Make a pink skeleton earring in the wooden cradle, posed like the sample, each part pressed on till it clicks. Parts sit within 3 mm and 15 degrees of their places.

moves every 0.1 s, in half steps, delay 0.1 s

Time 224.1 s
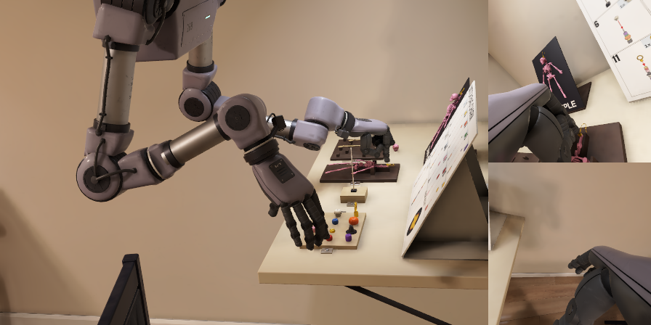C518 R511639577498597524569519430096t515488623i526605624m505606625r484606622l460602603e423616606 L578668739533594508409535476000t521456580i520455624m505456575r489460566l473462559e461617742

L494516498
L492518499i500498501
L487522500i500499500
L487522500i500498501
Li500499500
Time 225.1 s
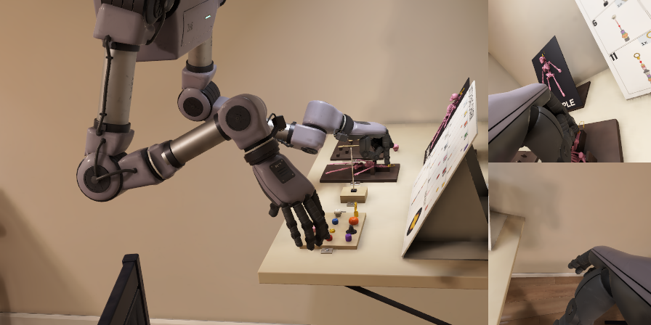C518 R512639577498597524569519430096t515488623i526605624m505606625r484606622l460602603e423616606 L577669739534594508410535476000t521456580i520453625m505456575r489460566l473462559e460617742

L502490501
L492478497
L478472495
L463482492
L459494489
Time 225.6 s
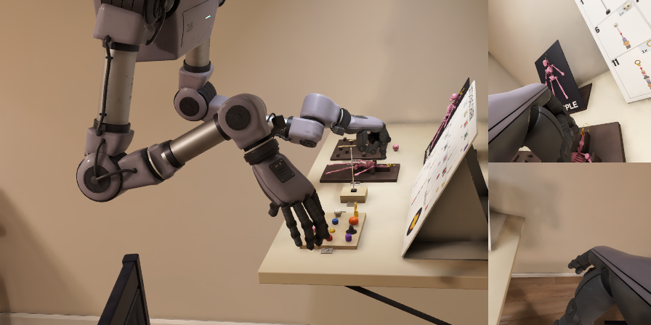C518 R511639577498597524569519430096t515488623i526605624m505606625r484606622l460602603e423616606 L574665738534594508409535476000t521456580i520454624m505456575r489460566l473462559e458616742

L467504491
L477508494
L489506496
hold
hold
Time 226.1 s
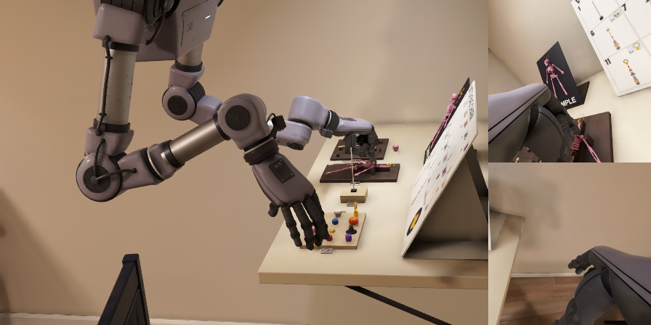C518 R511639577498597524569519430096t515488623i526605624m505606625r484606622l460602603e423616606 L568665736534594509409535476000t521456580i520454624m505456575r489460566l473462559e451615740

hold
L497508501
L497514501
L500514500
L500512500
L498514499
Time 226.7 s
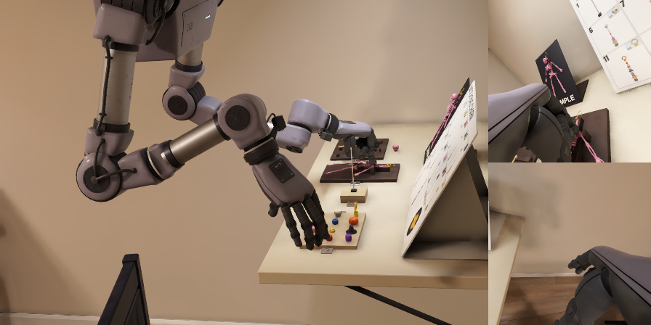C518 R511639577498597524569519430096t515488623i526605624m505606625r484606622l460602603e423616606 L567668736533594509409535476000t521456580i520454624m505457575r489460566l473462559e451615740

L494516500
L492518499
L491522501501500503500i500499501
L491520501
hold
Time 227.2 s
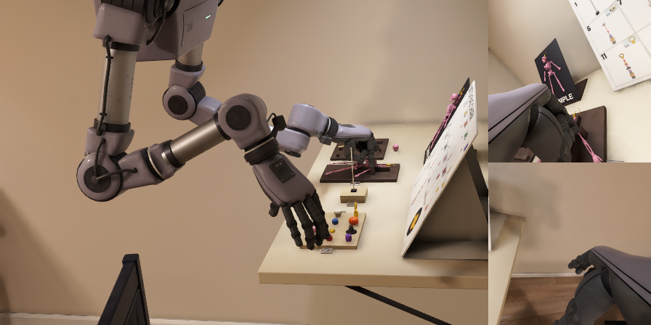C518 R512639577498597524569519430096t515488623i526605624m505606625r484606622l460602603e423616606 L567670736534594509410535476000t521456580i520454624m505457575r489460566l473462559e451614740

Li500501500
Li500500501
L496512501i500501500
L499506502i500499500
L502498501
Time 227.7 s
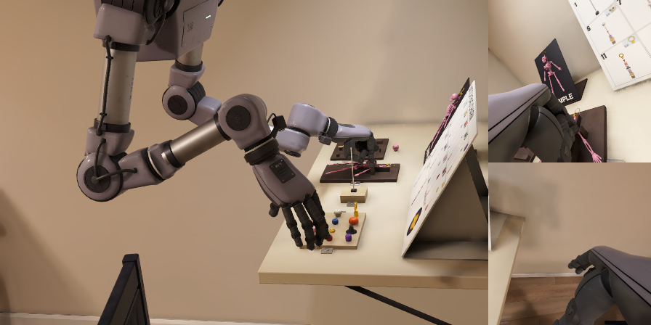C518 R512639577498597524569519430096t515488623i526605624m505606625r484606622l460602603e423616606 L567669736534594509409535476000t521456580i520453625m505457575r489460566l473462559e451614740

L502490501
L492478506i500498501
L477472511i500501500
L465482516
L461494517
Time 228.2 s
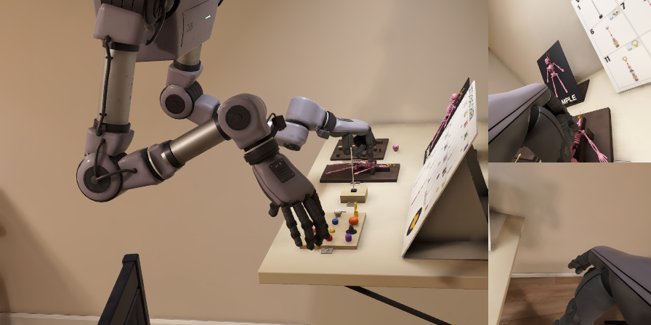C518 R511639577498597524569519430096t515488623i526605624m505606625r484606622l460602603e423616606 L565665737533594509409534476000t521456580i521451625m505457575r489460566l473462559e448613742

L466502514
L475508511
L488506504
hold
hold
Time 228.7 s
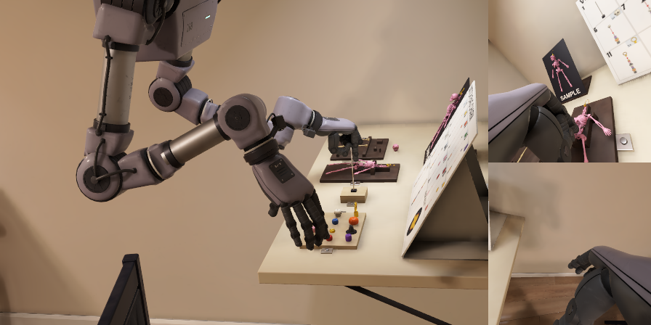C518 R511639577498597524569519430096t515488623i526605624m505606625r484606622l460602603e423616606 L557665741533594509409534476000t521456580i520453625m505457575r489460566l473462559e442609747

hold
L504494489
L507490473
L507492458
L509498454
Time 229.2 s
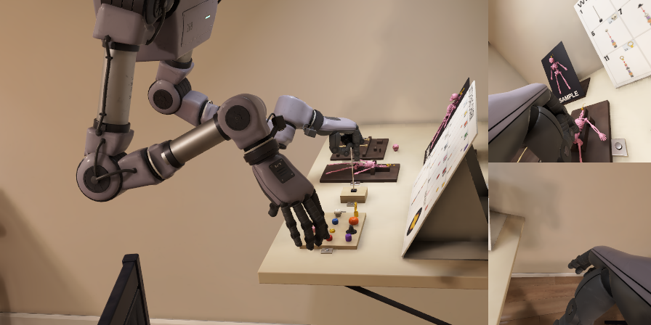C518 R511639577498597524568519430096t515488623i526605624m505606625r484606622l460602603e423616606 L558664737533594509409534476000t521456580i520453625m505457575r489460566l473462559e442611743

L509508459
L506516468
L502518482
L501518492
L501520498
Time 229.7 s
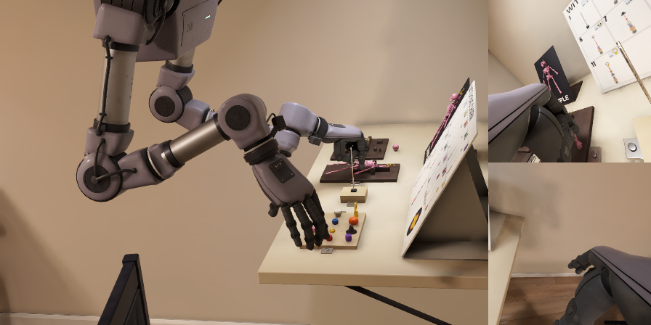C518 R511639577498597524568519430096t515488623i526605624m505606625r484606622l460602603e423616606 L559667728533594509409534476000t521456580i520453625m505457575r489460566l473462559e443613731

L500518500498500499500
L500516500
L500512500
L499508502
L499502504
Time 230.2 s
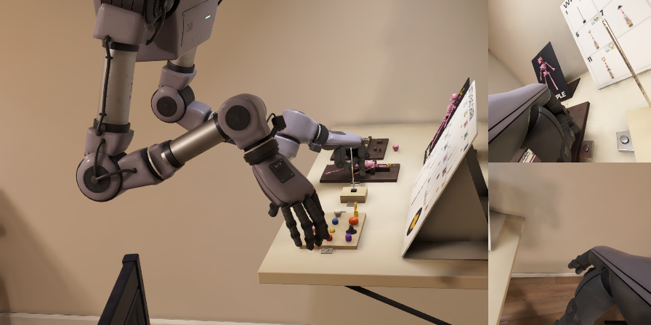C518 R511639577498597524569519430096t515488623i526605624m505606625r484606622l460602603e423616606 L560672728533594508409534476000t521456580i520453625m505457575r489460566l473462559e444614732

L496500505
L496500505
L496500505
L499500504
L499500504
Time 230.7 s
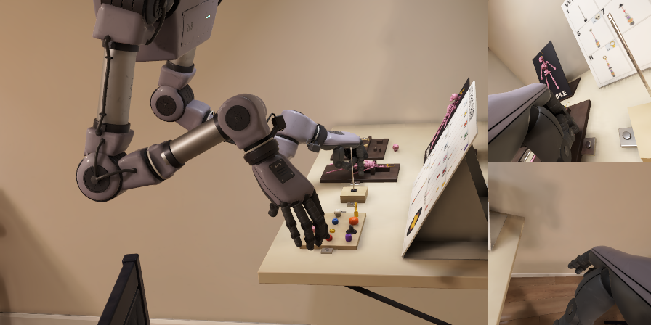C518 R511639577498597524569519430096t515488623i526605624m505606625r484606622l460602603e423616606 L559672729533594508409534476000t521456580i520453625m505457575r489460566l473462559e444613733

L496500505
L496500505
L496500505
hold
L496500505
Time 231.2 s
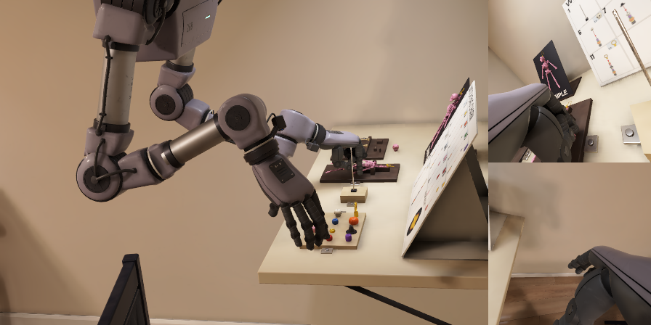C518 R511639577498597524569519430096t515488623i526605624m505606625r484606622l460602603e423616606 L558672730533594508409534476000t521456580i520453625m505457575r489460566l473462559e443613735

hold
hold
L503498497
L505492497
L512470502
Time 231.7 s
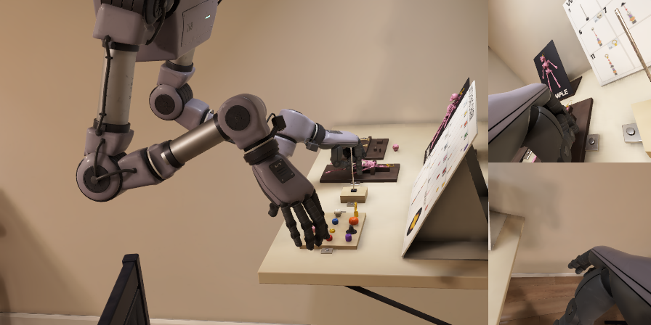C518 R511639577498597524569519430096t515488623i526605624m505606625r484606622l460602603e423616606 L558671731533594508409534476000t521456580i520453625m505457575r489460566l473462559e443613735

L520454509
L534464519
L540486526
L534502524
L522510516
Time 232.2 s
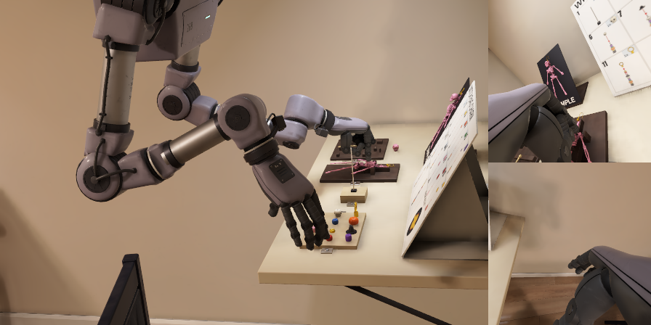C518 R511639577498597524569519430096t515488623i526605624m505606625r484606622l460602603e423616606 L566664735533594508409534476000t521456580i520453625m505456575r489460566l473462559e448614738

L511508506
hold
hold
hold
L497508501
L498514499
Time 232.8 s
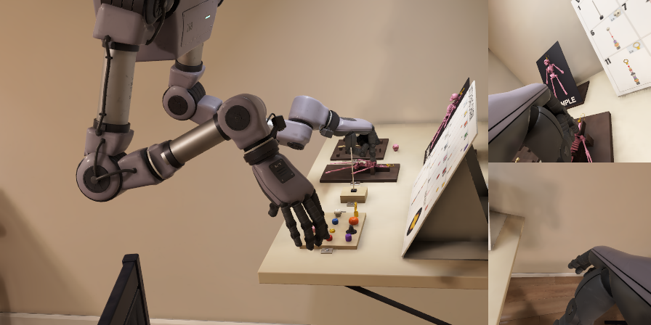C518 R511639577498597524569519430096t515488623i526605624m505606625r484606622l460602603e423616606 L568665736533594508409534476000t521456580i520453625m505457575r489460566l473462559e451615740

L498516499
L500512500
L497514501
L494516500
L492518499
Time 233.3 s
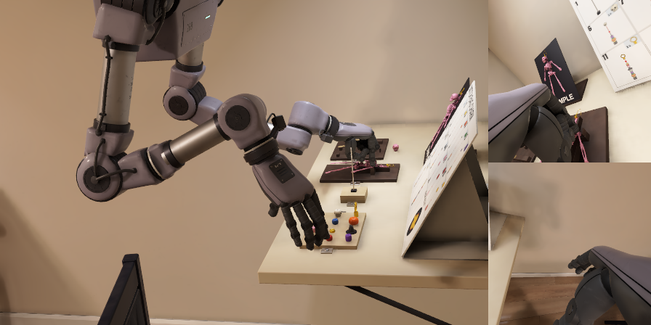C518 R511639577498597524569519430096t515488623i526605624m505606625r484606622l460602603e423616606 L567669736533594508409534476000t521456580i520453625m505457575r489460566l473462559e451615740

L489522501501498503500
L491522501
hold
hold
L491520501i500502499
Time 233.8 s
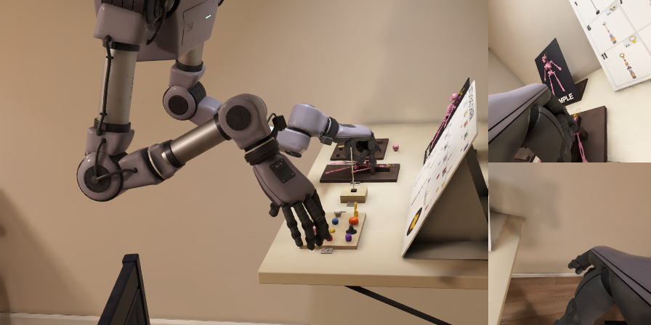C518 R512639577498597524569519430096t515488623i526605624m505606625r484606622l460602603e423616606 L567670736534594509410535476000t521456580i520452625m505457575r489460566l473462559e451615740

L493514502
L497506501
L500498500i500501500
L499490502i500500501
L490478505i500501500
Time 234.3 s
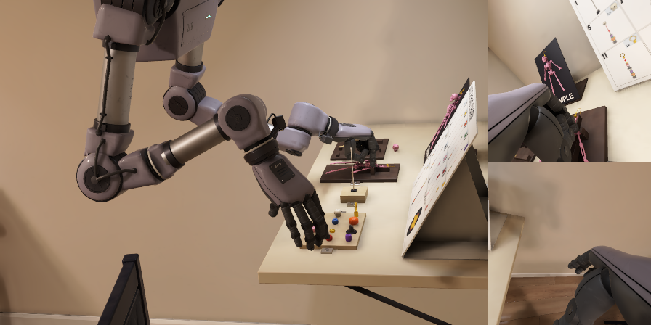C518 R511639577498597524569519430096t515488623i526605624m505606625r484606622l460602603e423616606 L567669736533594509409534475000t521456580i520452625m505457575r489460566l473462559e451615740

L477472511i500502499
L465480516
L461494517
L466504514
L476508509i500499501
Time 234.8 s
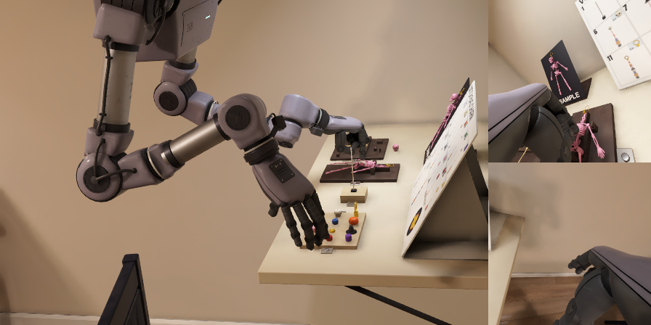C518 R511639577498597524569519430096t515488623i526605624m505606625r484606622l460602603e423616606 L560664739533594509409534475000t521456580i520454624m505457575r489460566l473462559e444611744

L488506504
Li500501500
Li500501500
hold
L496498499
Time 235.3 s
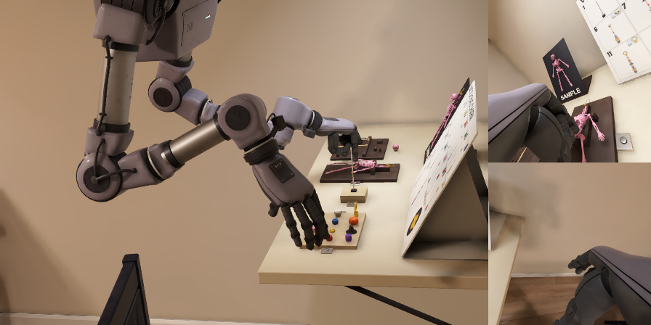C518 R511639577498597524569519430096t515488623i526605624m505606625r484606622l460602603e423616606 L557666741533594509409534475000t521456580i520453624m505457575r489460566l473462559e442610746

L485494495i500499500
L469490492
L452492486
L444500484
L448508485
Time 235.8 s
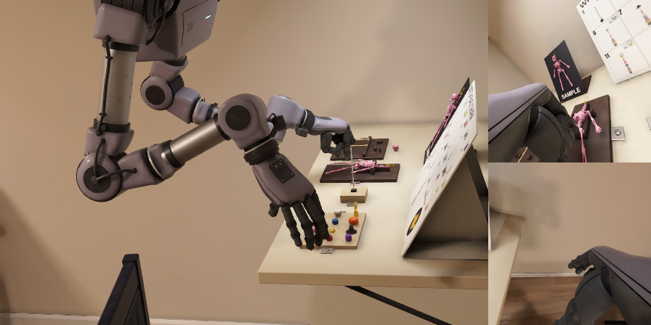C518 R511639577498597524569519430096t515488623i526605624m505606625r484606622l460602603e423616606 L551664739533594509409534475000t521456580i520455624m505457575r489460566l473462559e436607745

L458516488498502499500
L473520493
L486520498
L496520499
L498520499
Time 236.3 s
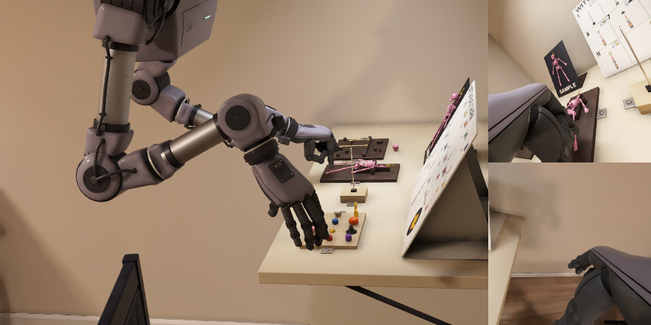C518 R511639577498597524569519430096t515488623i526605624m505606625r484606622l460602603e423616606 L541668736533594509409534476000t521456580i520455624m505457575r489460566l473462559e429603743

L500518500
L502512501
L501506503
L500502506
L498500506
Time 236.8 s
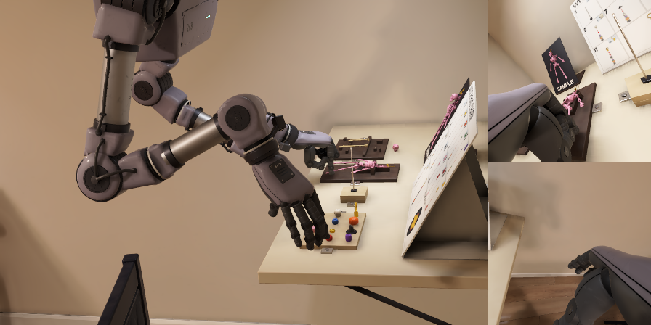C518 R511639577498597524569519430096t515488623i526605624m505606625r484606622l460602603e423616606 L541672736533594508409534476000t521456580i520455624m505457575r489460566l473462559e430604744

L498500506
L498500506
L500500506
L500500506
hold
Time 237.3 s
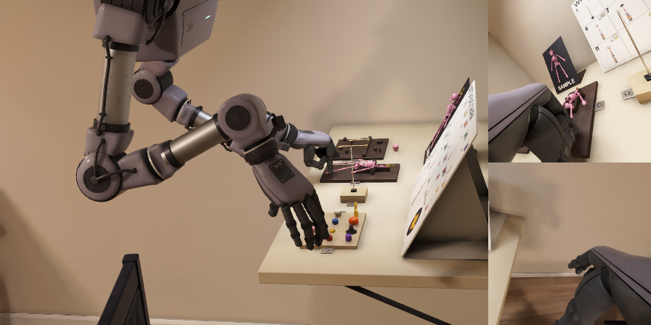C518 R511639577498597524569519430096t515488623i526605624m505606625r484606622l460602603e423616606 L541672738533594508409534476000t521456580i520455624m505457575r489460566l473462559e430603746

L498500506
L498500506
L500500506
L501500504
L498500506
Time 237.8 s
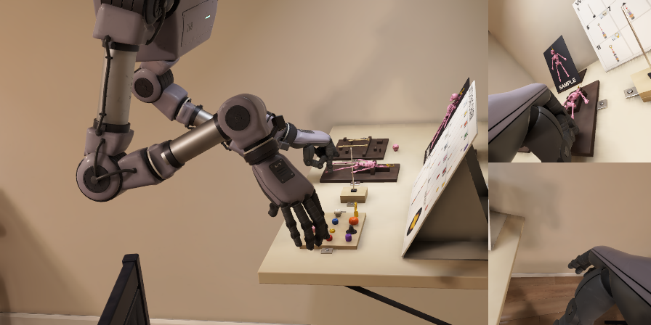C518 R511639577498597524569519430096t515488623i526605624m505606625r484606622l460602603e423616606 L540672739533594508409534476000t521456580i520455624m505457575r489460566l473462559e431603748

L498500506
L500500506
L501500504
hold
hold
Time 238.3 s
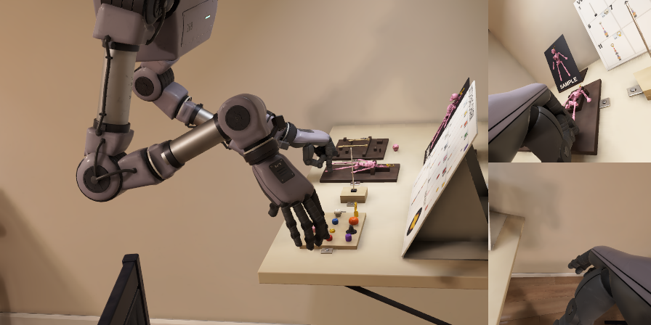C518 R511639577498597524569519430096t515488623i526605624m505606625r484606622l460602603e423616606 L540672741533594508409534476000t521456580i520455624m505457575r489460566l473462559e431602750

L501498498
L503492497
L512472496
L522456497
L540464500
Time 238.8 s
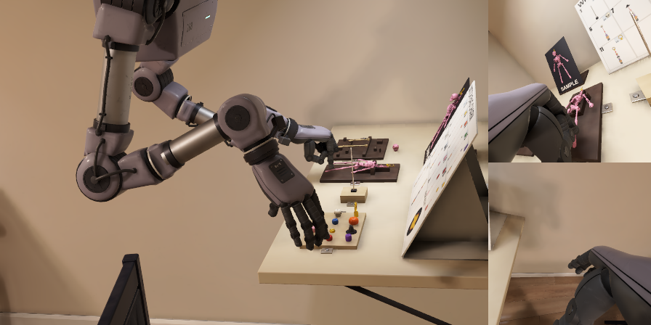C518 R511639577498597524569519430096t515488623i526605624m505606625r484606622l460602603e423616606 L542668740533594508409534476000t521456580i520455624m505457575r489460566l473462559e430602749

L553482505
L555494505
L547502503
L535506503
L525508502
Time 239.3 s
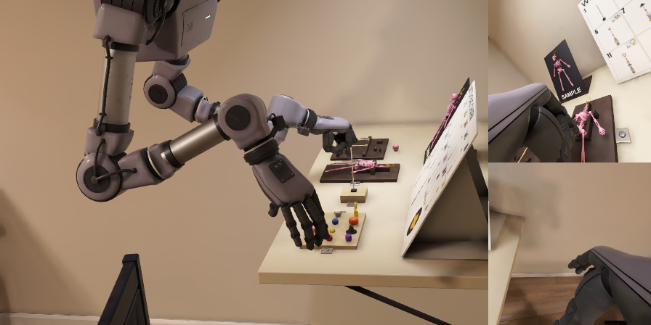C518 R511639577498597524569519430096t515488623i526605624m505606625r484606622l460602603e423616606 L555664741533594508409534476000t521456580i520455624m505457575r489460566l473462559e439608748

L510506501
L502502501
hold
hold
L503508499
L504514499502500501500
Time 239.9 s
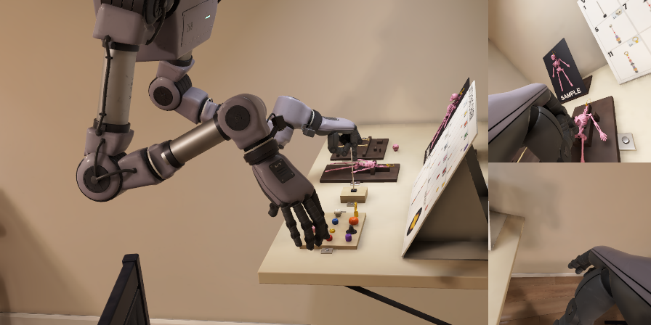C518 R511639577498597524569519430096t515488623i526605624m505606625r484606622l460602603e423616606 L557665741533594508409534476000t521456580i520455624m505457575r489460566l473462559e442609748

L504514499
L500512500
L496514501
L496516499
L494518498
